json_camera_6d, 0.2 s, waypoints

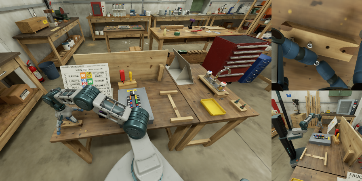R -493 232 785, 0 73 68, -91 -28 31, 6, tips 0 -13 127, 105 0 152, 0 13 127, -106 0 152. Base. Head -38 43. Camera 752, 0 -73 -68
{"arm": {"position": [-0.493, 0.232, 0.785], "rotation": [-0.420, 0.621, -0.662, -0.908, -0.284, 0.309], "gripper": 0.006, "thumb": [0.000, -0.013, 0.127], "index": [0.105, 0.000, 0.152], "middle": [0.000, 0.013, 0.127], "ring": [-0.106, 0.000, 0.152]}, "base": [0.000, 0.000, 0.000], "head": [-0.658, 0.749]}

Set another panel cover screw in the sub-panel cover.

{"arm": {"position": [-0.450, 0.201, 0.798], "rotation": [-0.520, 0.582, -0.626, -0.854, -0.344, 0.390], "gripper": 0.000, "thumb": [0.000, -0.011, 0.126], "index": [0.103, 0.000, 0.153], "middle": [0.000, 0.010, 0.125], "ring": [-0.103, 0.000, 0.153]}, "base": [0.000, 0.000, 0.000], "head": [-0.657, 0.749]}
